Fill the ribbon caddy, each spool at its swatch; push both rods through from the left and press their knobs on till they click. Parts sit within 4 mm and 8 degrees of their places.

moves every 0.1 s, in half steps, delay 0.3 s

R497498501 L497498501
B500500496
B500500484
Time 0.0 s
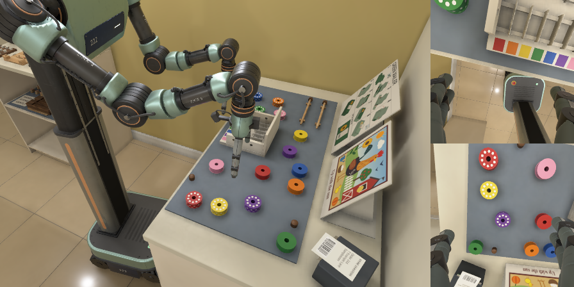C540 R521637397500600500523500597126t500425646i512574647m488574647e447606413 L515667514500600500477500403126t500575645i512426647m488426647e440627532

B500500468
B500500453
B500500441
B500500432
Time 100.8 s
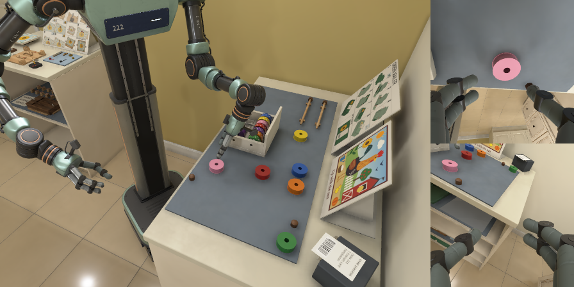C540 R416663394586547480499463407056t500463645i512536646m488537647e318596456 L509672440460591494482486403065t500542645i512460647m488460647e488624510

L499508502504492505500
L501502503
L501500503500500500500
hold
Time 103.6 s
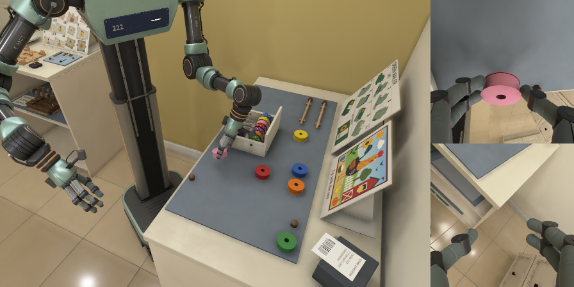C540 R421660369558580482535456417066t500458645i512541646m488540646e336608440 L510674444470594484459472413047t500532645i512470646m488466647e482627518

R519510420481484549500 L511480535467536470500
R518510426484484544500 L510482537467536470500
R514508436487486536500 L510482537467536470500
R511506452490490527500 L511484535467536470500
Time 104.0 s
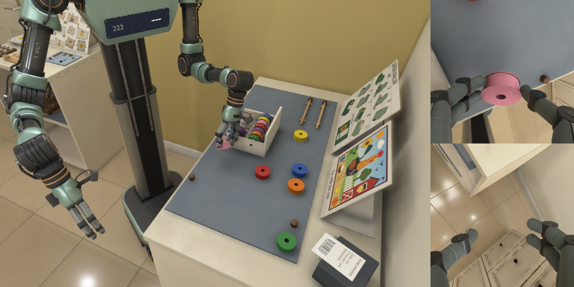C540 R424663350530593477558463427066t500458645i512541646m488541646e364617431 L513669451484593467432465435047t500532645i512470646m488466647e476630532

R507504469493494519500 L511484535468536468500
R502500485 L511484535468536468500
L509484534468536468500
R498498503497500501500 L509486534468536468500
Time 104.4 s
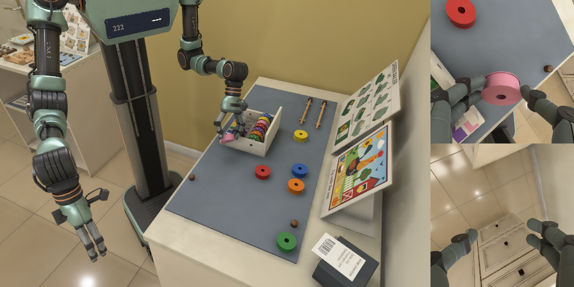C540 R426665339512595473570472434066t500458645i512541646m488541646e380616425 L516666457493586449412471464047t500532645i512470646m488466647e475630551

L510486537469536467500
L513486536469536467500
L514488535471536468500
L514490535471536468500
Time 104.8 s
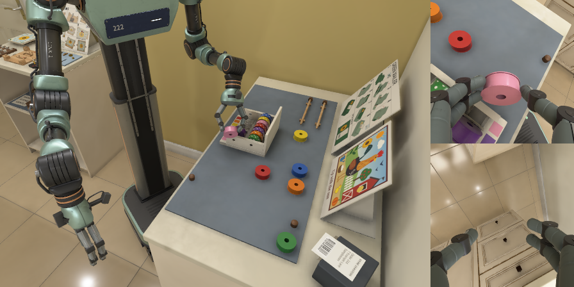C540 R426665339511595471571473435066t500458645i512541646m488541646e381616425 L518663464496574432401488494047t500532645i512470646m488466647e482624573

R500498500 L514492535472536466500
L513494532474532470500
L514498527477528472500
L511506524481526474500
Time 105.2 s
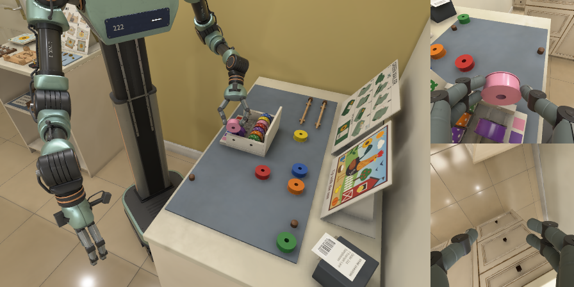C540 R426665339511595471571472435066t500458645i512541646m488541646e382616425 L521660470492560420403513520047t500532645i512470646m488466647e495613589

L510510518482524477500
L507512511486520482500
L504512505490514486500
L502508501
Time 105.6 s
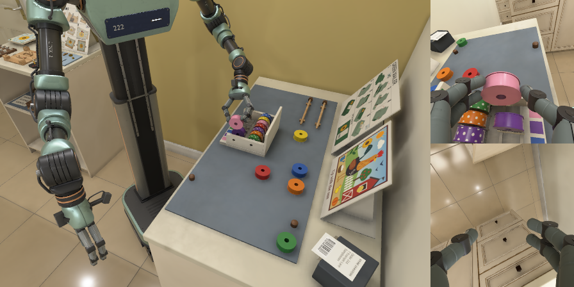C540 R426665339511595471571472435066t500458645i512541646m488541646e382615425 L524661475486550414412534534047t500532645i512470646m488466647e501607594

hold
hold
hold
hold
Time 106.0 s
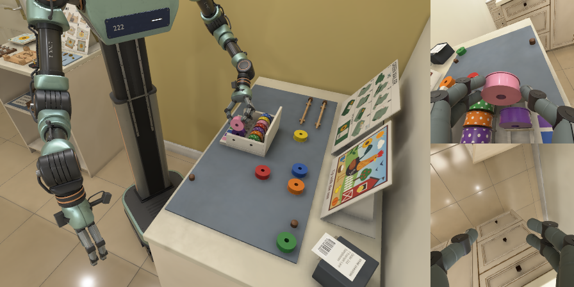C540 R426665339511595471571472435066t500458645i512541646m488541646e382616425 L524663475483546413417540538047t500532645i512470646m488466647e501608593

hold
R496498502
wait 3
L496518502498502499500
L494540501496504500500
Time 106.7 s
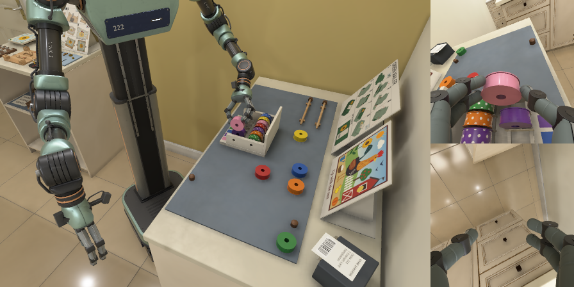C540 R426665339511595471571472435066t500458645i512541646m488541646e381616425 L524663475483547413417540538047t500532645i512470646m488466647e501608593

L494548499
L492544497
L494538499i500505498
L497532501500500500500
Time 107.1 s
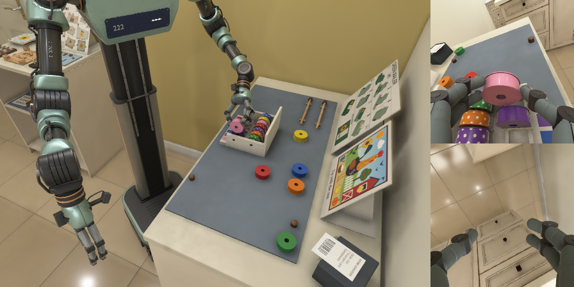C540 R426665339511595471571472435066t500458645i512541646m488541646e381616425 L524667475482545413417541538047t500532645i512470646m488466647e498611591

L499526502
L499520502
L499510502
hold
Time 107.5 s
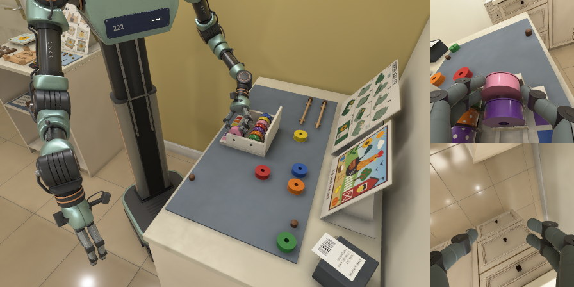C540 R426665339511595471571472435066t500458645i512541646m488541646e381616425 L523676474482544412417541538047t500532645i512470646m488466647e493616585

hold
Lt500492499i500504500m500509499
Lt500497500i500501500m500503500
Lt500501500i500499500m500499500
Lt500502500i500498500m500498500
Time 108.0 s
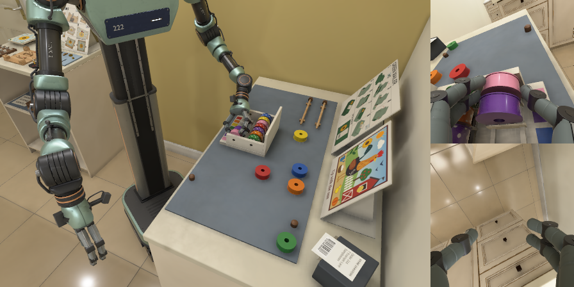C540 R426665339511595471571472435066t500458645i512541646m488541646e381616425 L523679474482545412417541538047t500532645i512470646m488466647e492617584

Lt500503500i500497500m500497500
hold
hold
Lt500501500i500497500m500501500
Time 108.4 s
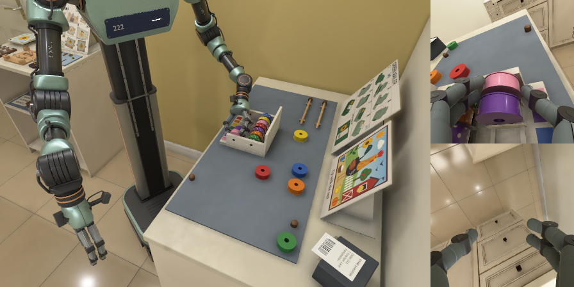C540 R426665339511595471571472435066t500458645i512541646m488541646e381616425 L523679474482545412417541538051t500534646i512469646m488464647e493617584

L499496502t500501500
L499480502i500497501
L499462502
L501444503
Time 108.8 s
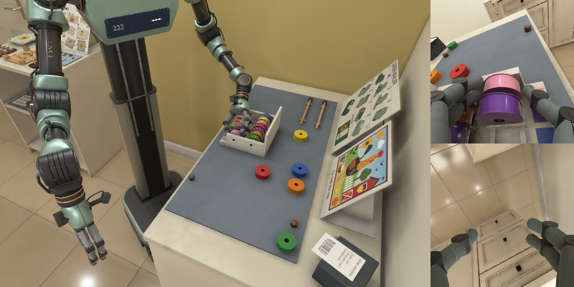C540 R426665339511595471571472435066t500458645i512541646m488541646e381616425 L523678474482545412417541538055t500536646i512466646m488463647e493617584

L501436506501502498500
L505448515502508497500
L507466523503510495500
L506484518
